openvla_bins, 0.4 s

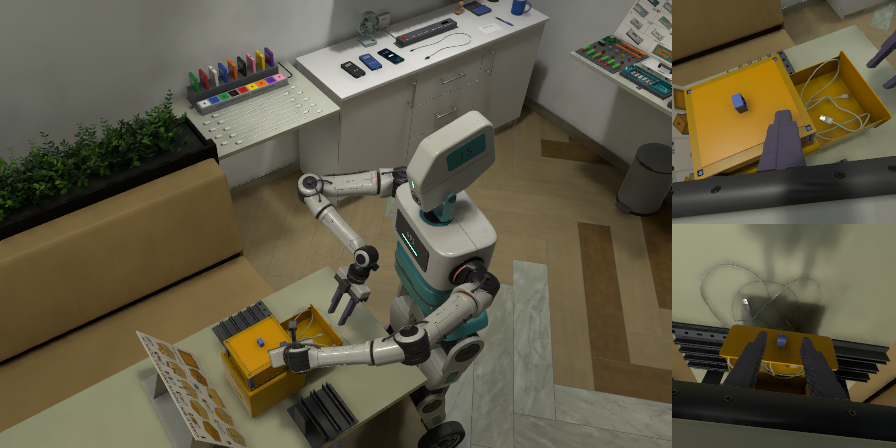R 3 308 2132, -36 80 49, 57 60 -56, 48. L -159 373 1940, -25 5 97, 94 -24 25, 0. Base. Camera 1906, 2 -69 -72

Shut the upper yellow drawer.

105 159 137 128 128 129 96 128 128 128 128 128 128 0 128 128 128
